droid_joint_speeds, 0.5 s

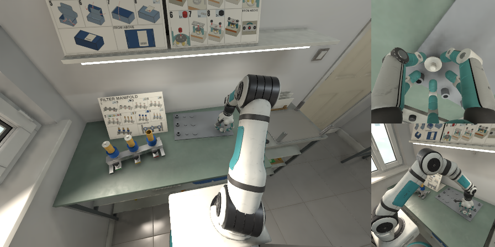R joints 22 43 95 0 42 -3, 589 -211 46, 0 0 -100, 95 -31 0, 52, tips 0 -34 147, 33 -10 147, 20 27 147, -20 27 147, -32 -10 147. Torso joints 713. Base. Camera 20 172 817, 65 -12 -75, -18 -98 0

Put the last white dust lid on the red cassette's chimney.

[0.00, 0.07, -0.01, 0.00, -0.06, 0.00, 0.67, 0.000, 0.000, 0.000, 0.000, 0.000, 0.000, 0.000, 0.000, 0.000, 0.000, 0.000, 0.000, 0.000, 0.000, 0.000, 0.000, 0.000, 0.000, 0.000]
